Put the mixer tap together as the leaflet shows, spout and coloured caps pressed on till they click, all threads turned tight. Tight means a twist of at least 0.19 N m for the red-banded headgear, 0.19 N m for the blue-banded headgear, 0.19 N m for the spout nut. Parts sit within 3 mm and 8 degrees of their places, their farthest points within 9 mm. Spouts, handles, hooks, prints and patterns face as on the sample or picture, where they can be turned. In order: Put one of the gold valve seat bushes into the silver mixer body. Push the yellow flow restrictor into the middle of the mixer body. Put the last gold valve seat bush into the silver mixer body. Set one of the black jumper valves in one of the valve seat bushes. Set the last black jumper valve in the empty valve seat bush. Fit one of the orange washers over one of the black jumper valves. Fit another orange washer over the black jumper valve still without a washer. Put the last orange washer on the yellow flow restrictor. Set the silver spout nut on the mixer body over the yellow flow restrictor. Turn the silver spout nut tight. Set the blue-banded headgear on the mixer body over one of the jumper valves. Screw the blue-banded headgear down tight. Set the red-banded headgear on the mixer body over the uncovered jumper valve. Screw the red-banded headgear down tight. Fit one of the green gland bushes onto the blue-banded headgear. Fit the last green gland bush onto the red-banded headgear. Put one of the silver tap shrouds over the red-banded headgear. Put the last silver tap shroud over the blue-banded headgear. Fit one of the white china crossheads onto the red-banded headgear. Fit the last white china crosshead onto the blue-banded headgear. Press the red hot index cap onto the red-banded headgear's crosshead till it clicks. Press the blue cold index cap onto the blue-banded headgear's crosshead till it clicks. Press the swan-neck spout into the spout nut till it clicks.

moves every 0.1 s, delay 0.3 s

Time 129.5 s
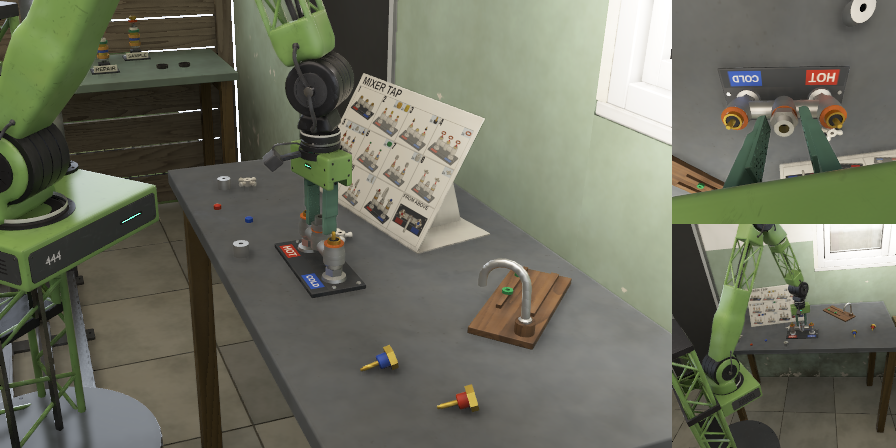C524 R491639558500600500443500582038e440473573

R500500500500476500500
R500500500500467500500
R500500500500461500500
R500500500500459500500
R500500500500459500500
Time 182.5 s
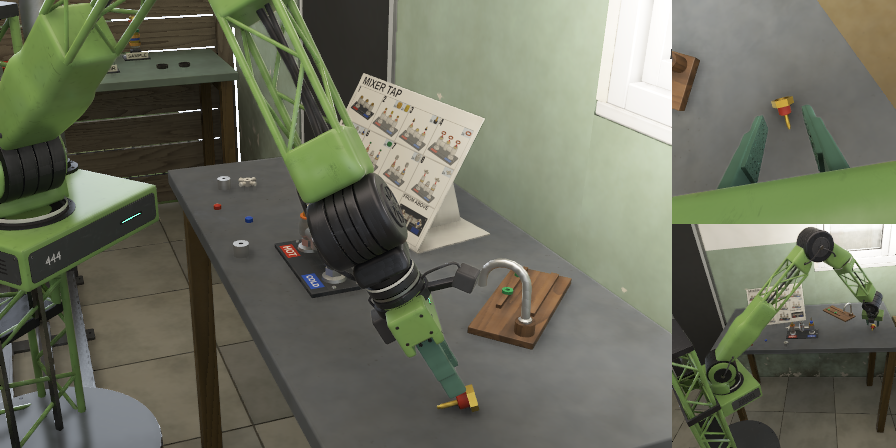C524 R535646460550587501504499400045e447505512

R507512501
R504508500
R502504500
R501501500
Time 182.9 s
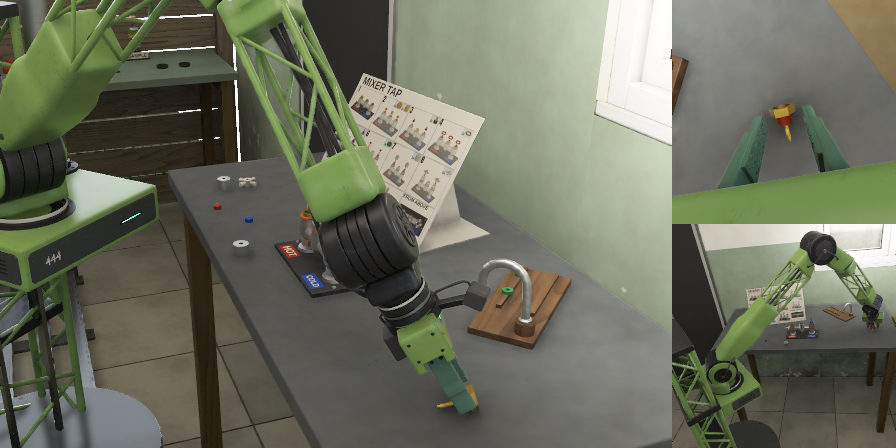C524 R539652460550587501504499400045e451510510

hold
R500500500500500500476
hold
hold
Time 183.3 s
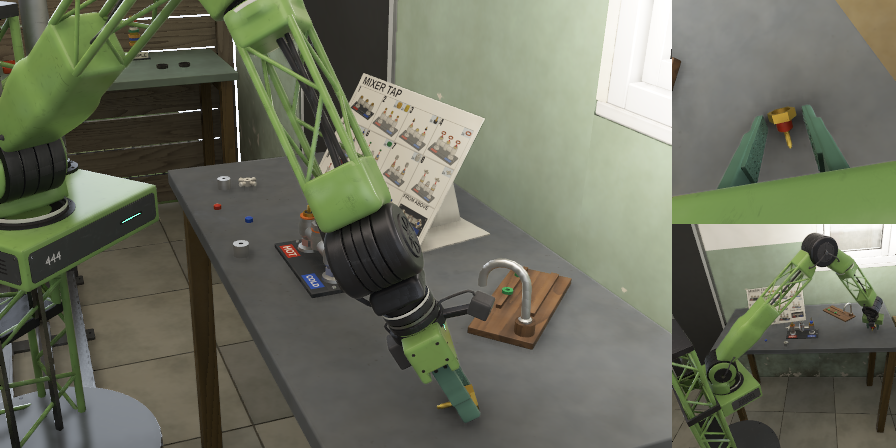C524 R540655460550587501504499400045e453511509

hold
hold
hold
hold
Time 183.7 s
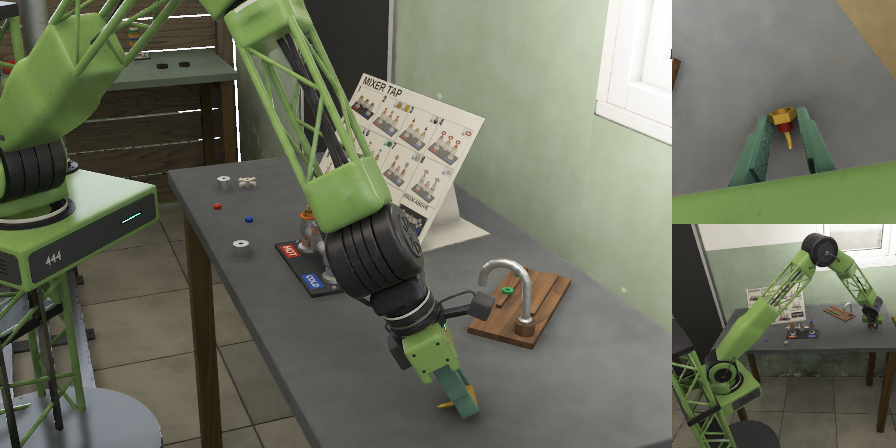C524 R540655460550587501504499400033e453512509

hold
R500495500
R500489500
R500479500
R500470500
R500464500
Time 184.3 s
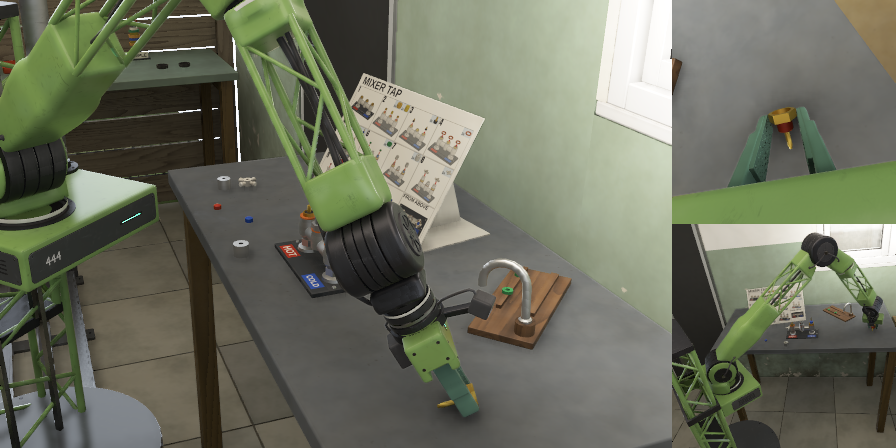C524 R540654460550587501504499400032e453511510

R500462500
R500467501
R500473500
R500482500
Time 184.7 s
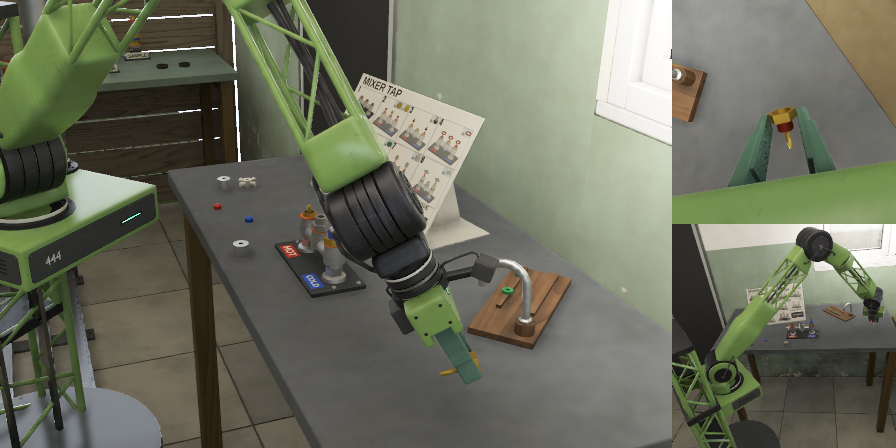C524 R540640460550587501504499400032e449505513

R500487500
R500492500
R500495500
hold
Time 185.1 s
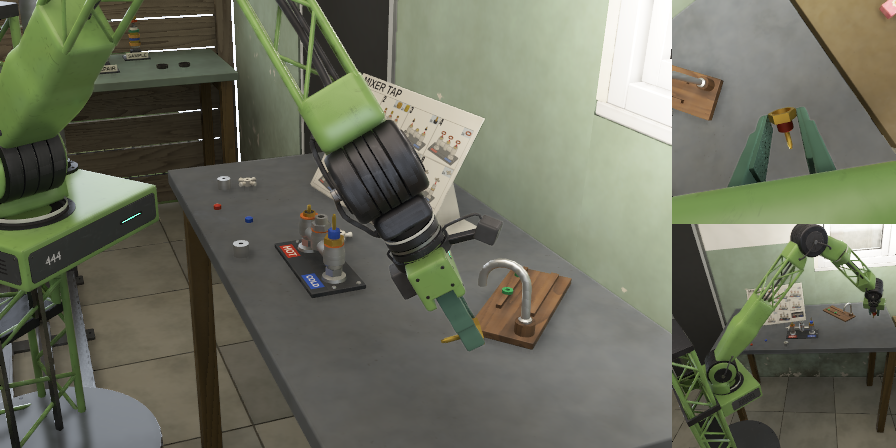C524 R540630460550587501504499400032e444499517

hold
hold
hold
B495504502
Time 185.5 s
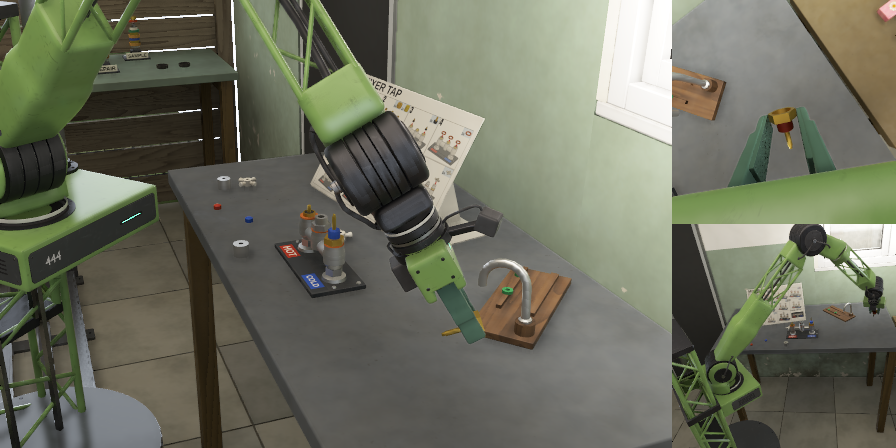C524 R540629460550587501504499400032e444498518

B487512505
R500499501 B477521508
B467529511
B461536514
B456541516
B454543517
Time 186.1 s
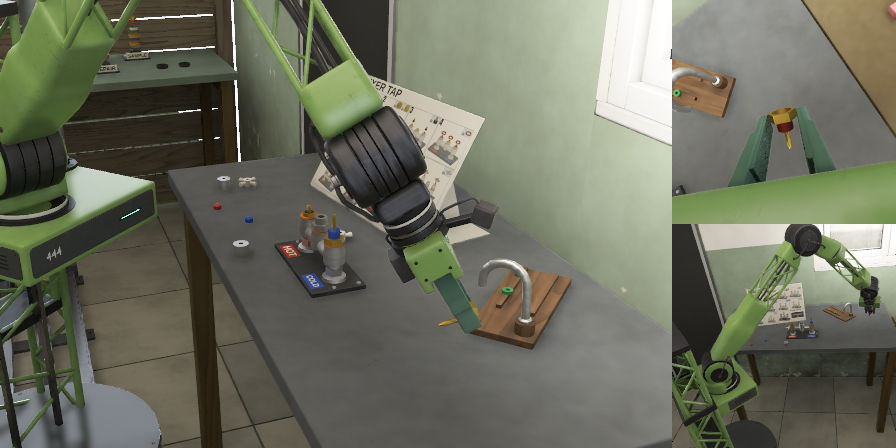C524 R540629469550587502505500400032e442498525

B454545516
B457544516
B460541515
B466536513
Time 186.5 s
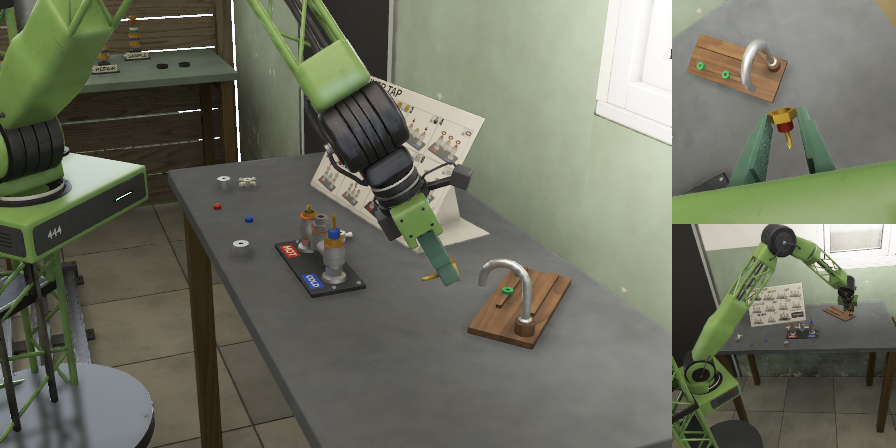C524 R537629501550587504510499400032e437498553

B473529510
B481520508
B490511504
hold
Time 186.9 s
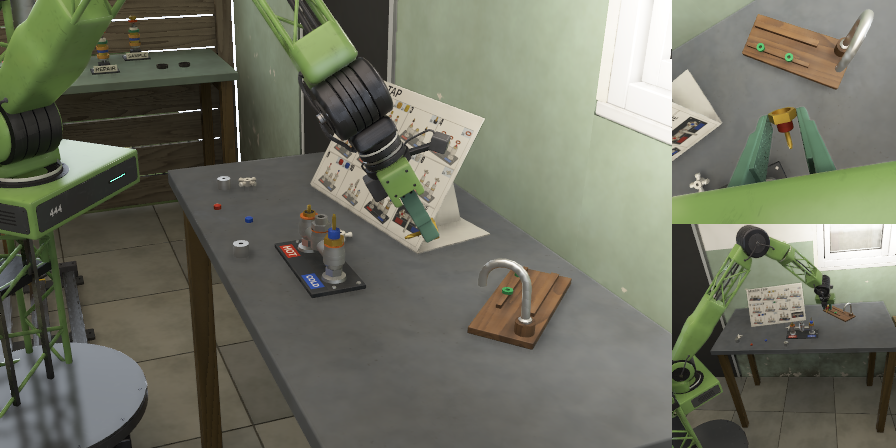C524 R534628534549587506514499401032e432498581

hold
hold
hold
hold
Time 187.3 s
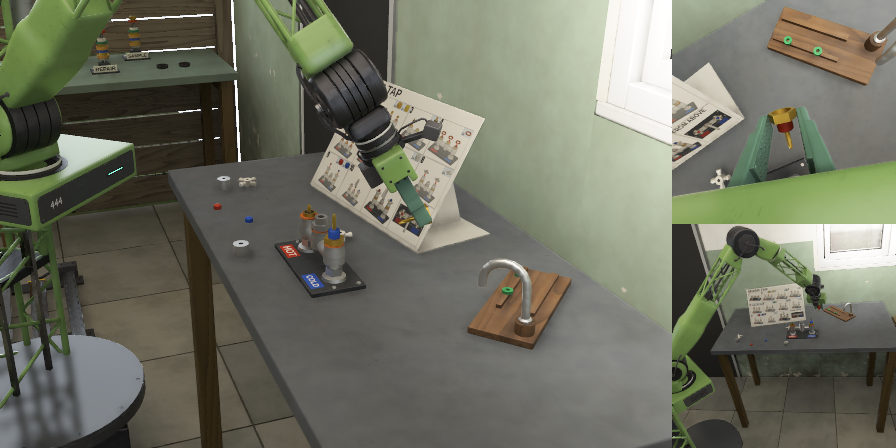C524 R533629544549587507515499401032e430498590

R499494500
R498489501499499501500
R495488502496497503500
R492492504493496506500
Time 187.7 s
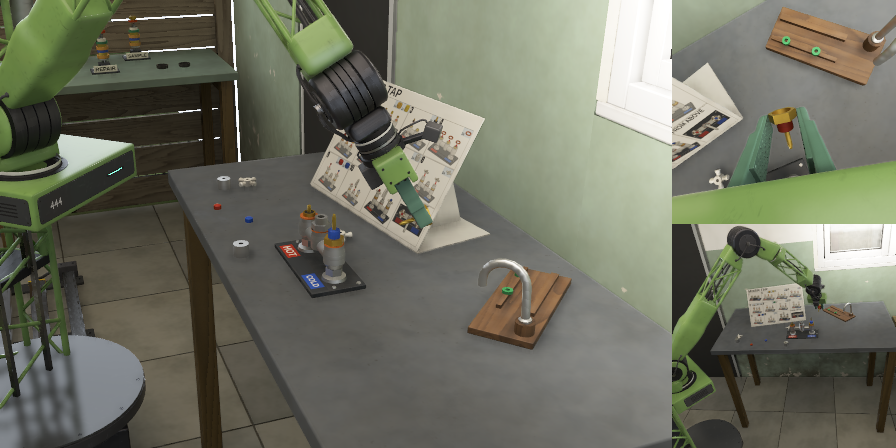C524 R533629544549587507515499401032e430498590

R488497506490494508500
R486500507488492509500
R485503506487492510500
R485502507486492511500
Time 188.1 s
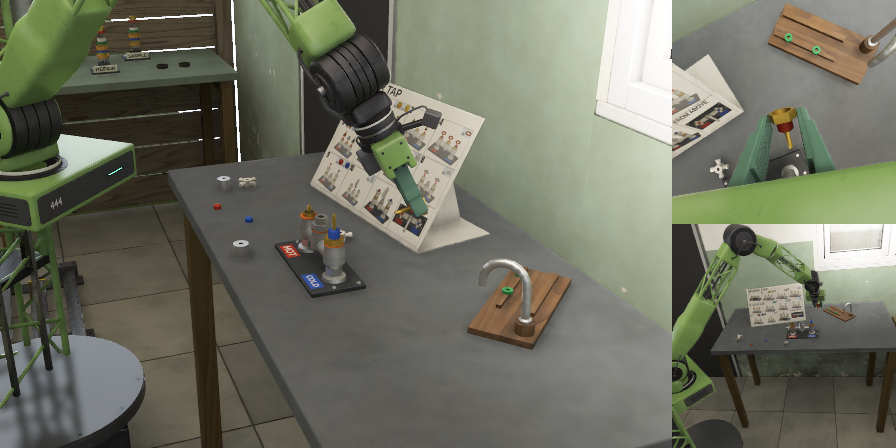C524 R530624545544590503520493402032e429495593

R485502507486492511500
R485501506487492511500
R485501506487492511500
R485501507487491510500
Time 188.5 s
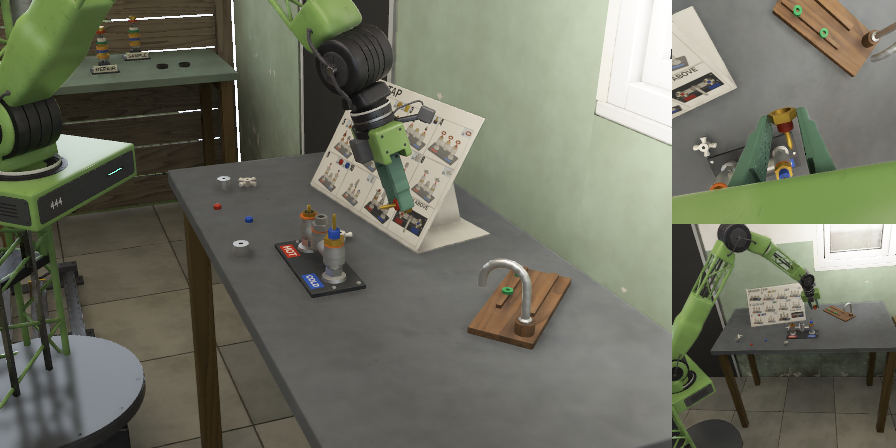C524 R523626548531595490534479409032e429491600

R485501507486491510500
R484501506486492511500
R485500507487492511500
R486500506487492511500
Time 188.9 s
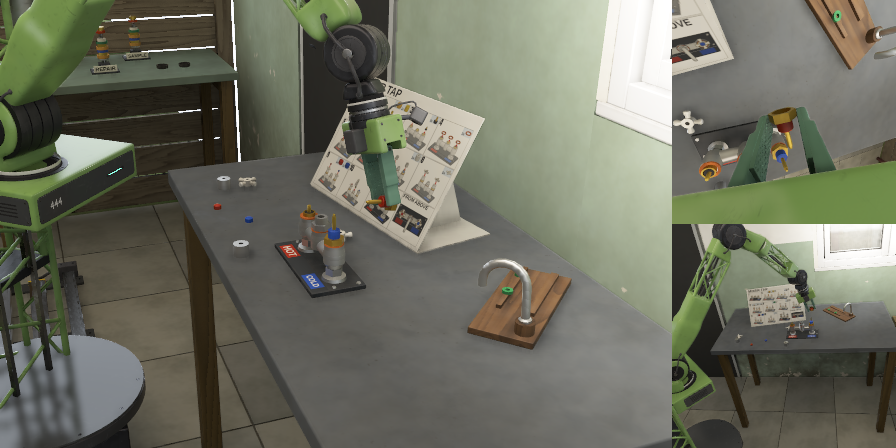C524 R517626551519595474549468419032e429489607

R486500506486492510500
R486500506486492510500
R486499506487491511500
R486499506487491511500
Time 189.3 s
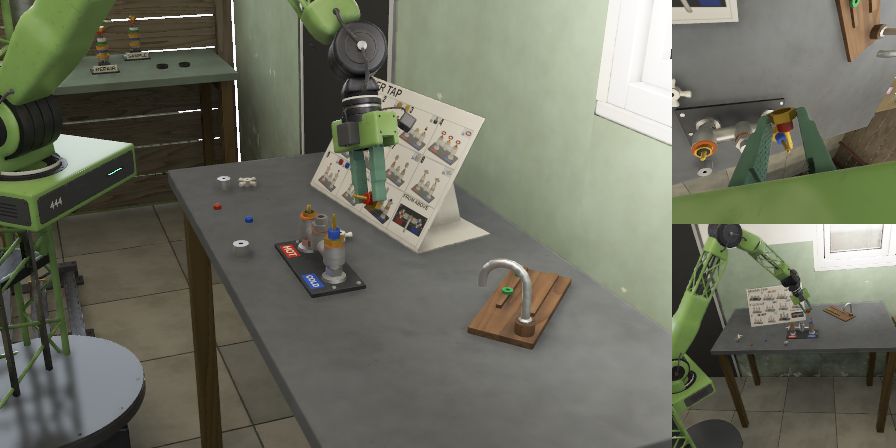C524 R511626553509590458564462433032e431487614

R487499507487492511500
R487498507486492510500
R487499507486492510500
R487499507487492510500
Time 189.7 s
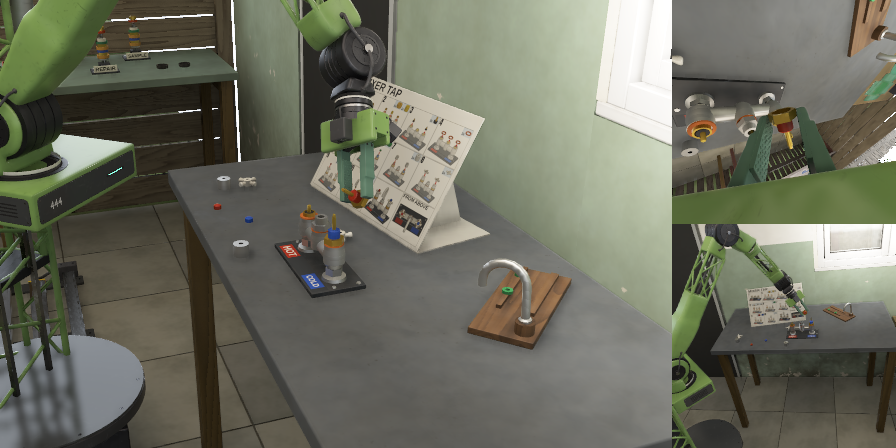C524 R505626556502581441577461450032e433487620

R487498507487492511500
R487498507487492511500
R488498507486492510500
R488498507486492510500
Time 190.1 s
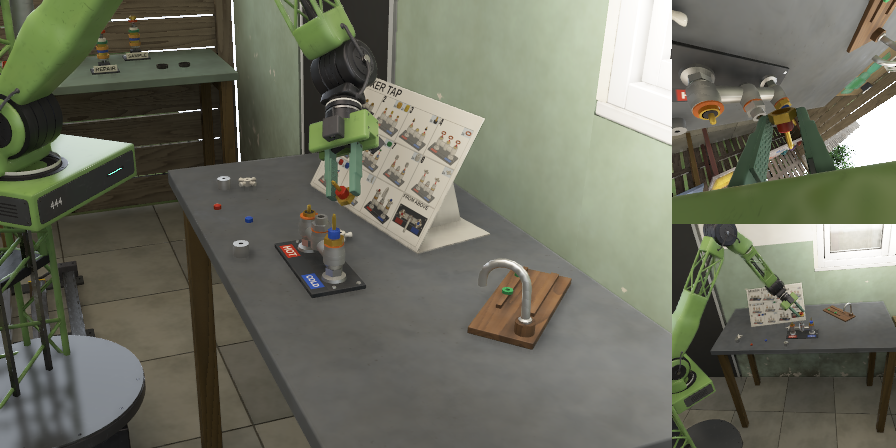C524 R499626559499568427588466467032e436488625

R488498507487492510500
R488498508487492511500
R489498508487492511500
R490498508487492510500
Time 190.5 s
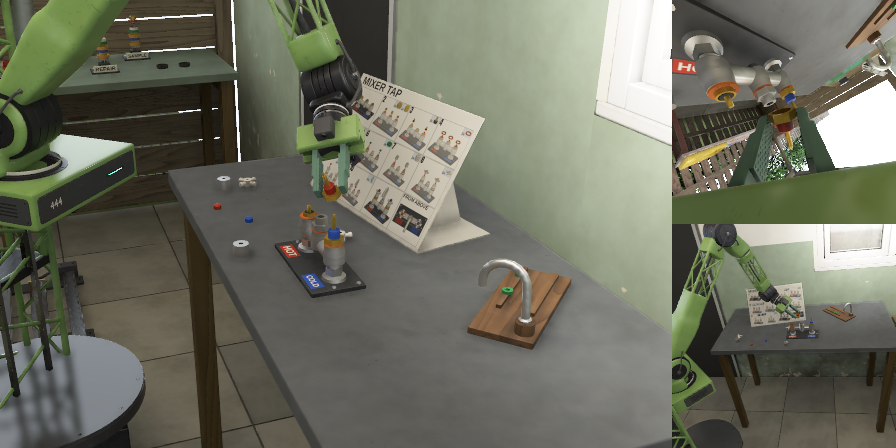C524 R494625562500552415596475485032e440490630

R490497508487492509500
R491498508488493509500
R492501506490494507500
R494504504493495505500
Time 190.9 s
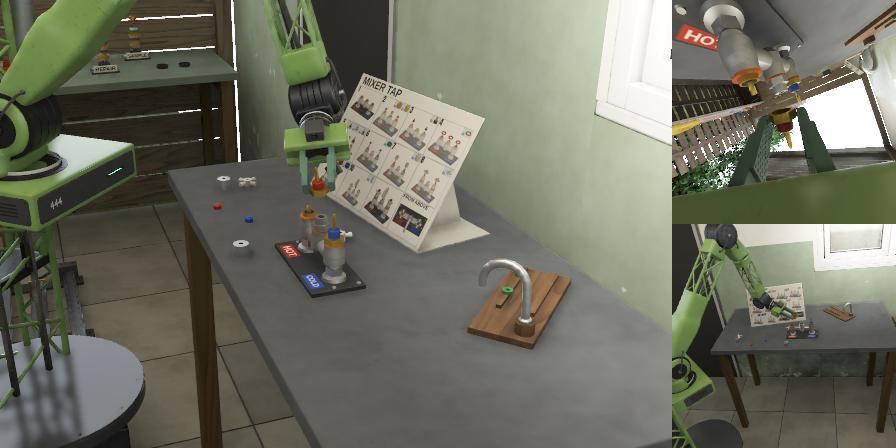C524 R490624565504538407599487499032e445493634

R496508503495497504500
R498511502
R499510501499500501500
R499505500
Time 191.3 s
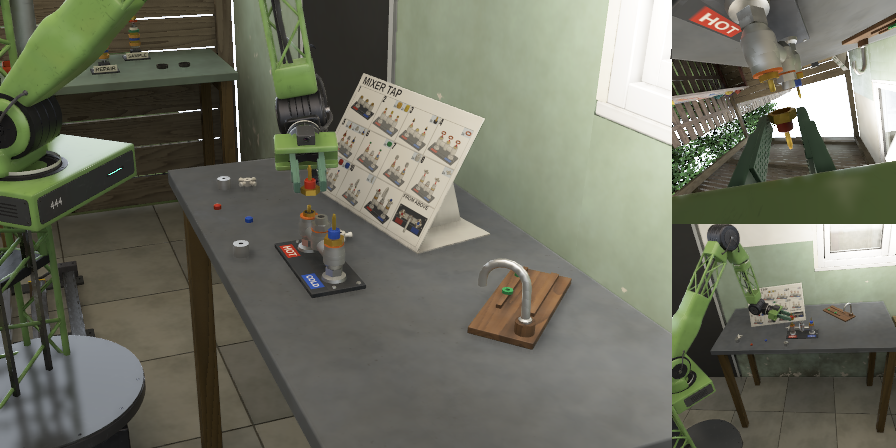C524 R486624568510524403599498510032e450497635

R500502500
hold
hold
R500500500
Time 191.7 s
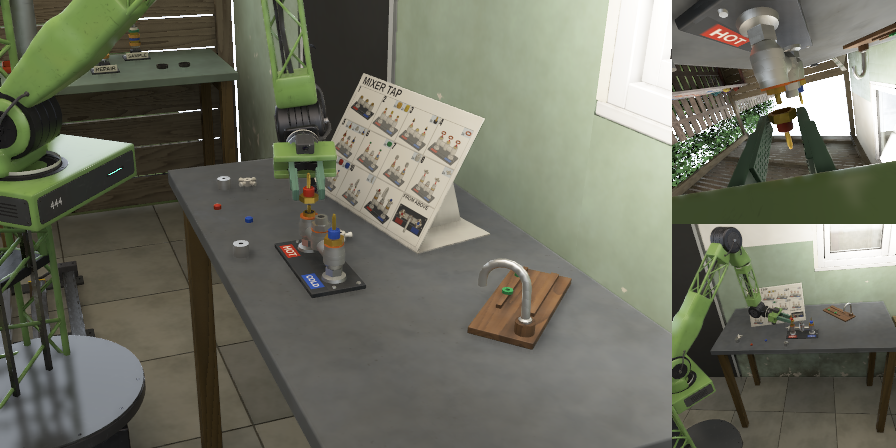C524 R486628568510522403599500510032e453501635

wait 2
R500503500
R500507500
R500510500
R500509500
R500507500
R500504500
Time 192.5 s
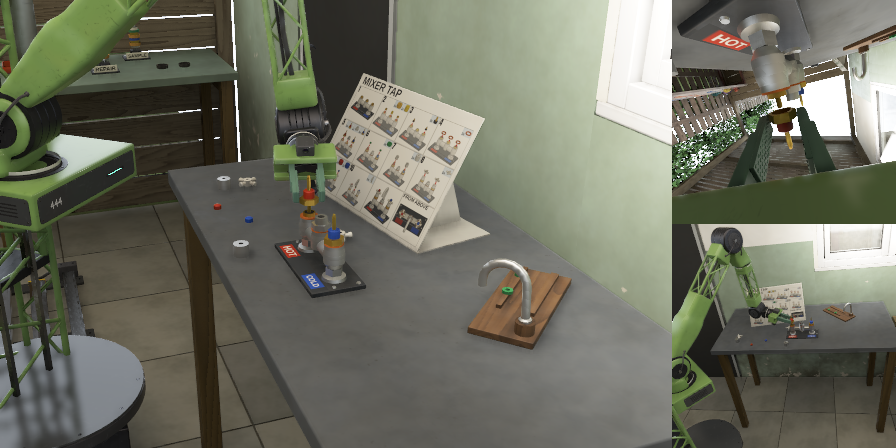C524 R486629568510522403599500510032e455502635

R500503500
R500502500
R500502500
R500502500
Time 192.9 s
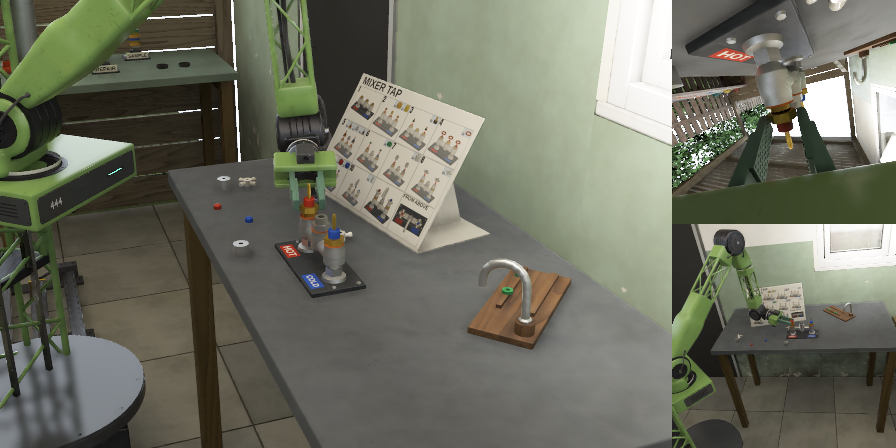C524 R486632568510522403599500510032e457505634

hold
R500502500
hold
hold
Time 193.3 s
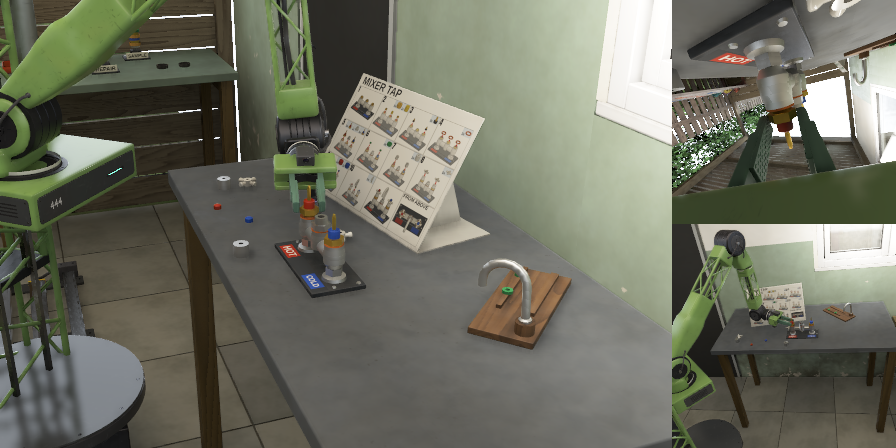C524 R486633568510522403599500510032e458506634

R500501500
R500501500501500500512
R500500500
hold
hold
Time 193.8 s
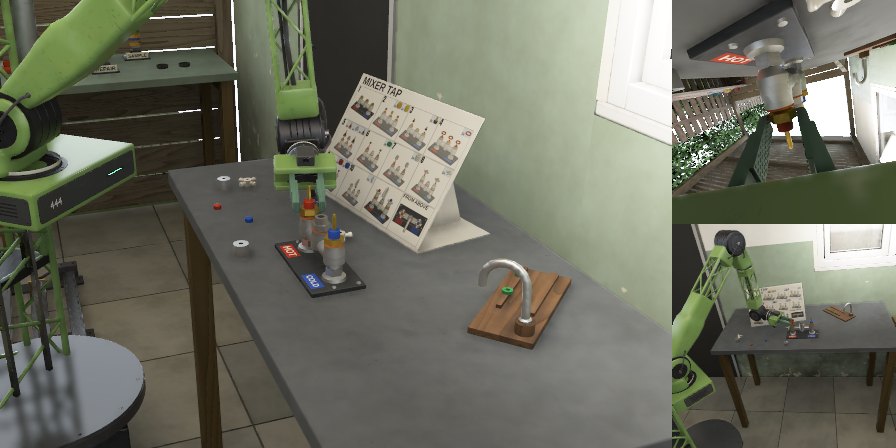C524 R486633568510522403599500510032e458506634

hold
R500501500502501499500
R500501500504501499500
R499502500508503499500
R499503500512504498500
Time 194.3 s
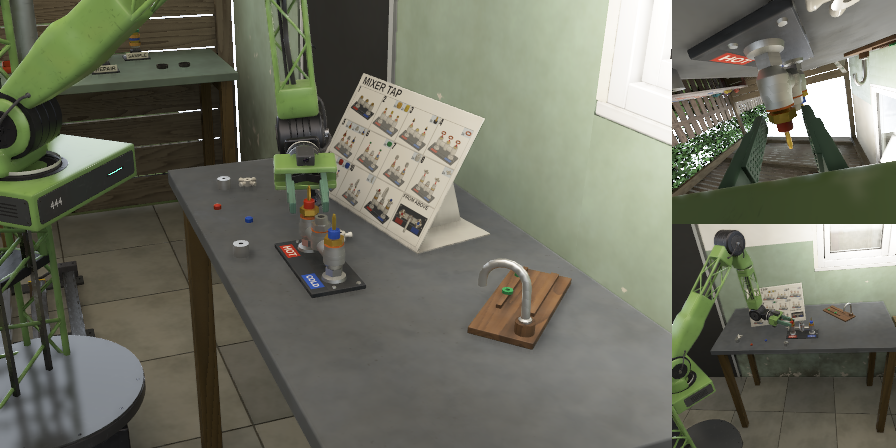C524 R486633568510522403599500510044e458506634

R499503499516505497500
R499503499518506497500
R499503500518506497500
R499503501518506497500
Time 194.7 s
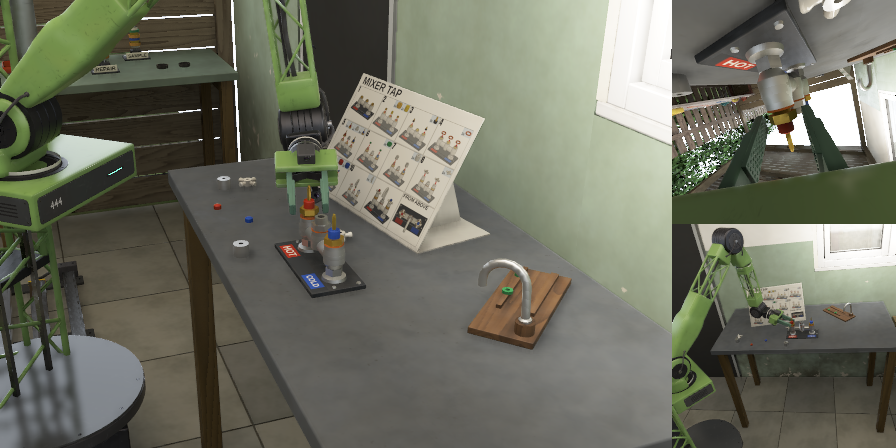C524 R486634568507533406600497506044e454501634

R499503501519506497500
R499504501519506497500
R500503502518506497500
R499502502518506497500
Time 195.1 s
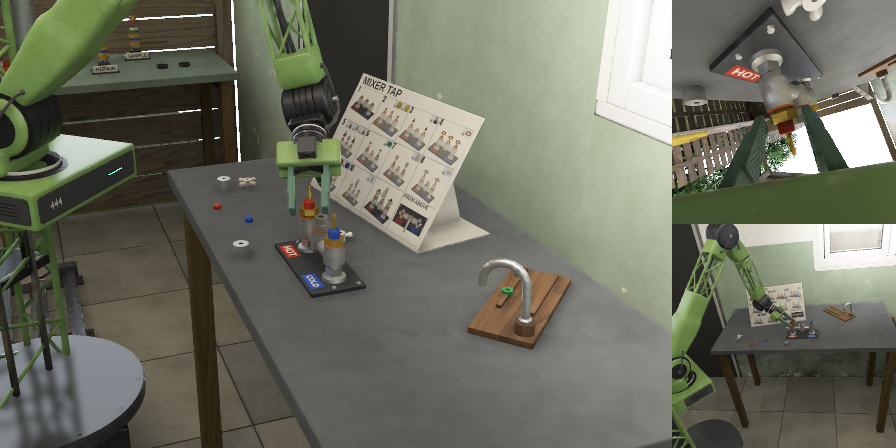C524 R485636568501556417600492496044e444493631

R499502502519506497500
R499502502519506497500
R501502503518506497500
R500501503517506497500
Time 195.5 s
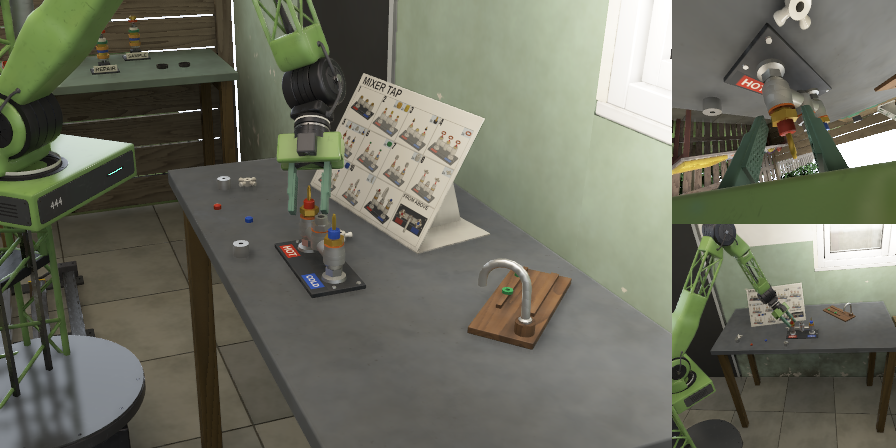C524 R485637569497576435598491484044e435487627

R500500503517505497500
R500501503516505497500
R501501503516505497500
R501501503516505497500
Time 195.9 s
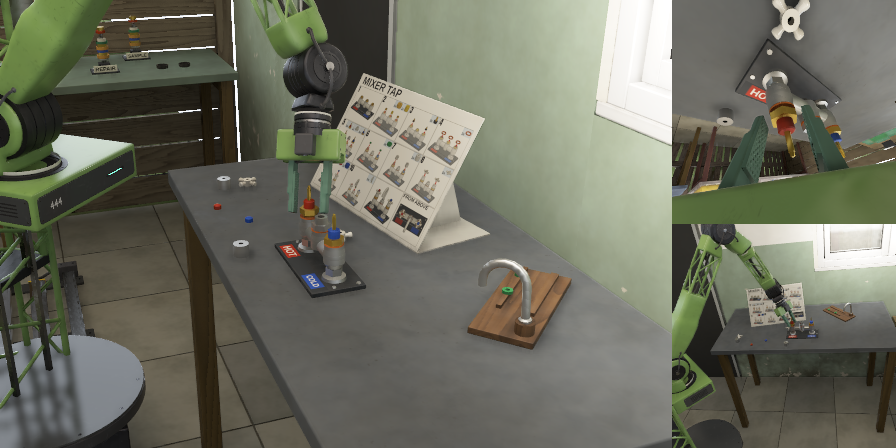C524 R485637570496590457596492473044e429484621

R500500503516505497500
R501499503514505498500
R501499503512504498500
R501500502509503499500
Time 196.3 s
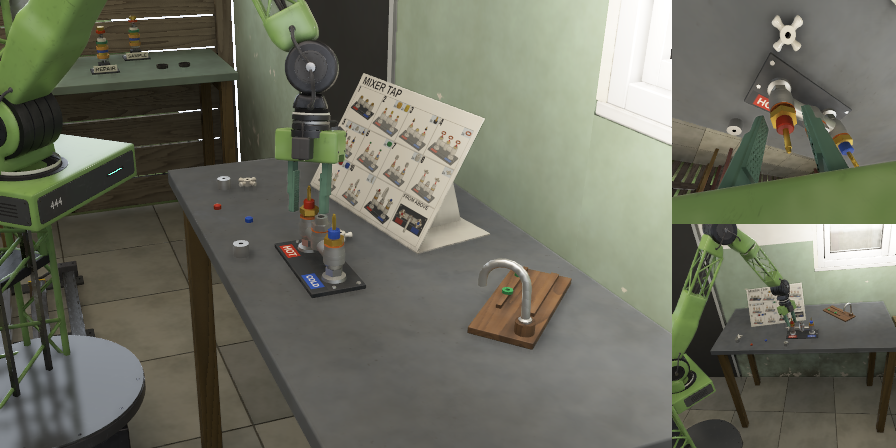C524 R485638571497598479594495465044e425483614

R500501501506502499500
R500503501
R500502501
R500501501501500500500
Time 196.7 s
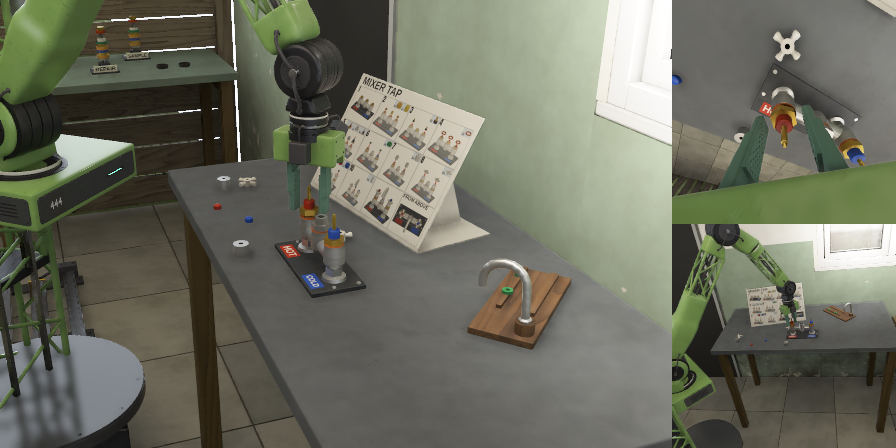C524 R486637572499600497591499459044e423483609

R500500500501500500476
hold
hold
hold
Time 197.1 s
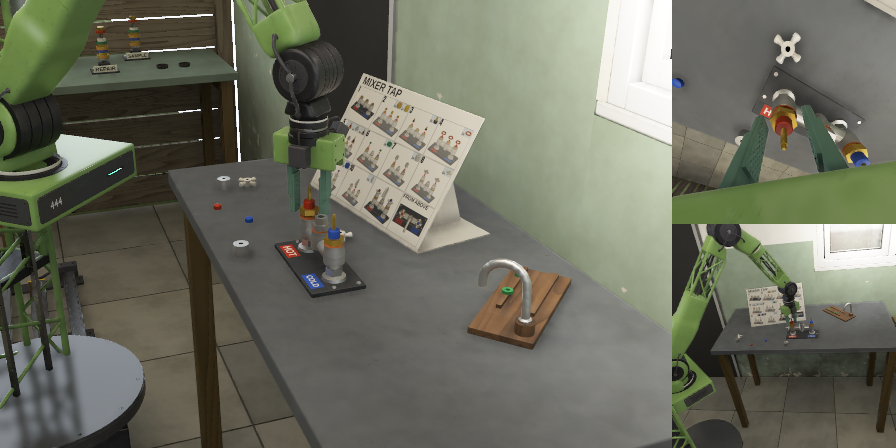C524 R486638572500600500591500458044e423484608

R500500500
hold
hold
R500500500500500500490
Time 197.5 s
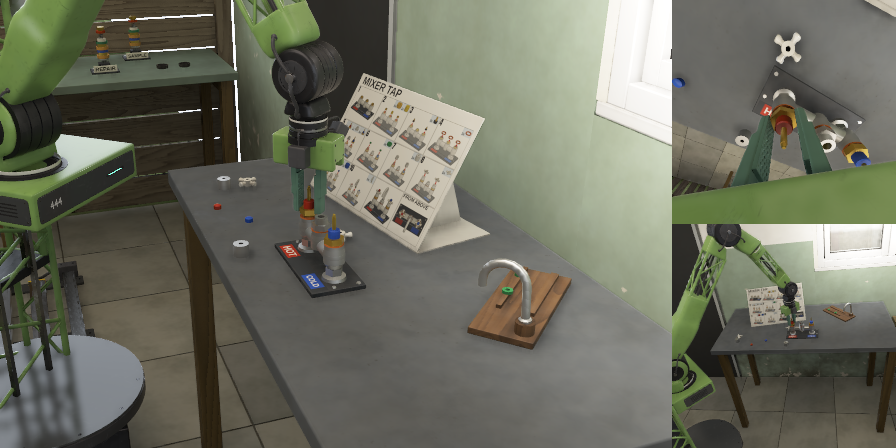C524 R486638572500600500591500458028e423484608

hold
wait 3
R500500500500512500500
R500500500500524500500
R500500500500533500500
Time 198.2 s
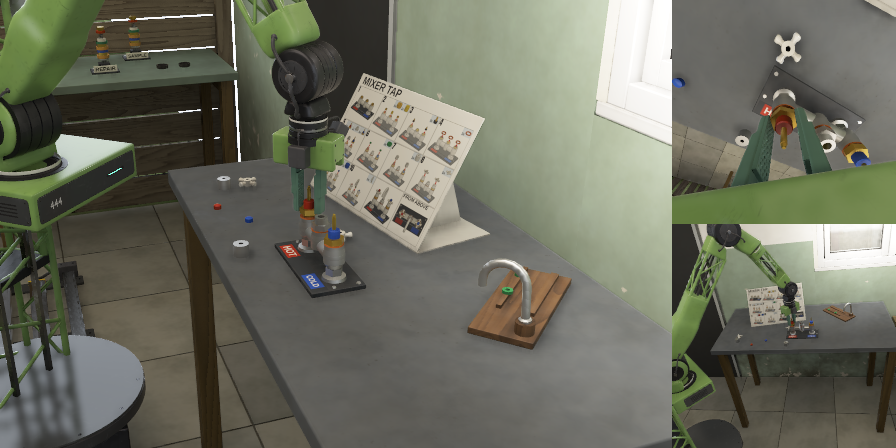C524 R486638572500600500591500458028e423484608

R500500500500538500500
R500500500500540500500
R500500500500541500500
R500500500500541500500
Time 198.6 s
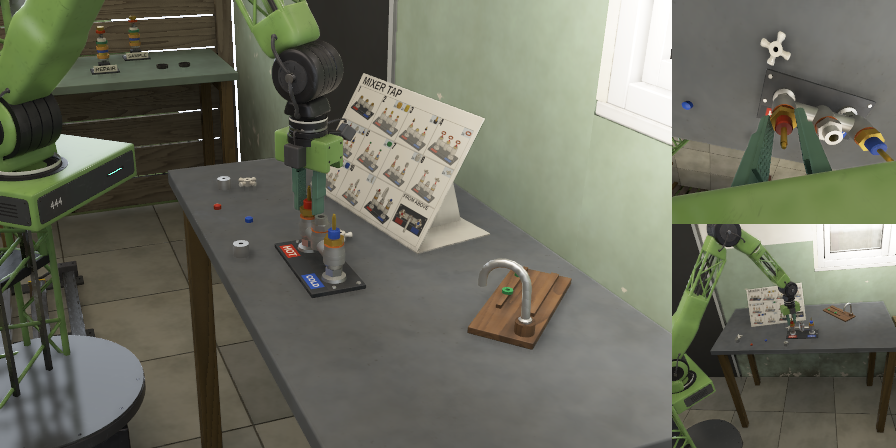C524 R486638572500600500574500433028e423484608

R500500500500541500500
R500500500500541500500
R500500500500541500500
R500500500500541500500
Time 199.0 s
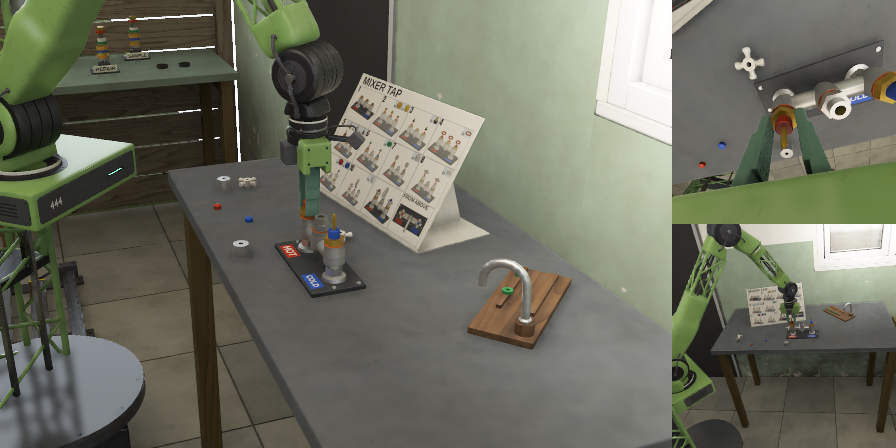C524 R486638572500600500523500403028e423484608

R500500500500541500500
R500500500500541500500
R500500500500541500500
R500500500500540500500
